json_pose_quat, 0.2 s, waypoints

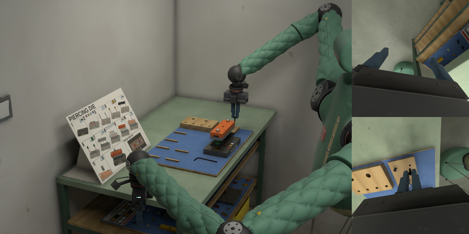R 403 -667 91, 0 0 -100, -91 42 0, 9. L 814 91 -3, 0 0 -100, 0 -100 0, 110. Base. Camera 681 1643 960, 0 -94 -35, -100 0 0
{"right": {"position": [0.403, -0.667, 0.091], "rotation": [0.001, -0.539, 0.842, -0.001], "gripper": 0.009}, "left": {"position": [0.814, 0.091, -0.003], "rotation": [0.001, -1.000, 0.000, 0.001], "gripper": 0.110}, "base": [0.000, 0.000, 0.000]}

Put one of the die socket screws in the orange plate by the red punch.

{"right": {"position": [0.407, -0.650, 0.132], "rotation": [0.001, -0.584, 0.811, -0.001], "gripper": 0.000}, "left": {"position": [0.814, 0.092, -0.003], "rotation": [0.001, -1.000, 0.000, 0.000]}}
